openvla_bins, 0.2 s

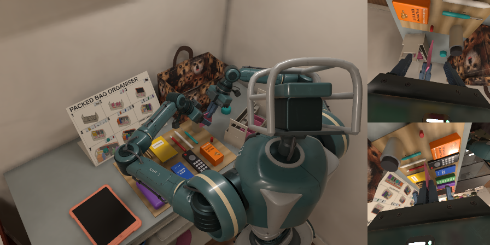R 110 -35 1281, -43 80 42, 55 60 -58, 3. L 80 -23 1265, 53 29 80, -55 -60 58, 80. Base. Camera 1102, 1 -70 -72

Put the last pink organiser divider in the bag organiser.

133 127 130 128 132 132 0 114 126 114 126 124 124 186 128 128 128
